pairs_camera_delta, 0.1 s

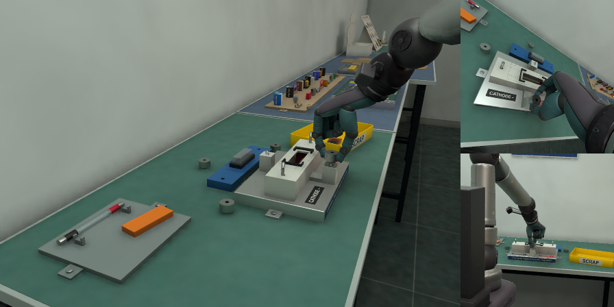R 193 -1 724, 1 93 36, -72 -25 65, 9, tips 15 30 124, 15 63 125, 7 45 63, -10 43 56, -22 42 51. Camera 346, 0 -93 -36

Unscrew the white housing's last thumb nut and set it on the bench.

position x=+0 y=-1 z=+1 rotation rx=+0.1 ry=-14.1 rz=-5.1 grip=-9 thumb thumb_x=+0 thumb_y=+18 thumb_z=-6 index index_x=+3 index_y=-19 index_z=-7 middle middle_x=+0 middle_y=+0 middle_z=+0 ring ring_x=+0 ring_y=+0 ring_z=+0 little little_x=+0 little_y=+0 little_z=+0
